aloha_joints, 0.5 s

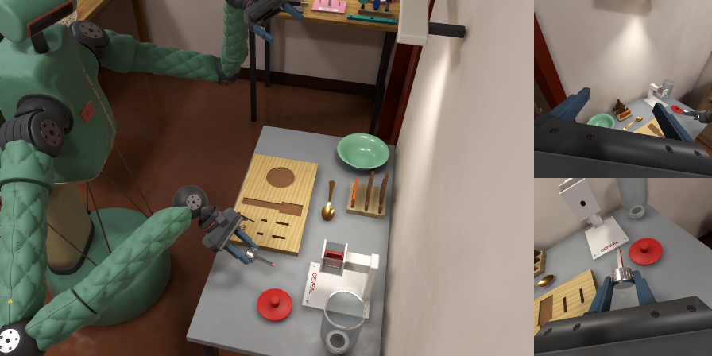R joints 22 70 -19 132 -149 84 73, 686 -474 894, 73 -29 -62, -44 -89 -10, 35. L joints 60 23 -20 121 -127 76 4, 762 73 1246, 71 -68 -17, -71 -68 -20, 110. Torso joints 523. Base. Camera 759 -1217 1958, -3 69 -72, 100 4 0
[1.039, 0.408, -0.342, 2.116, -2.209, 1.324, 0.078, 1.00, 0.382, 1.223, -0.334, 2.312, -2.605, 1.465, 1.276, 0.32, 0.523, 0.000, 0.000, 0.000]

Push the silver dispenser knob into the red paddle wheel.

[1.037, 0.409, -0.341, 2.118, -2.208, 1.324, 0.078, 1.00, 0.507, 1.179, -0.304, 2.086, -2.324, 1.154, 0.970, 0.23, 0.524, 0.000, 0.000, 0.000]
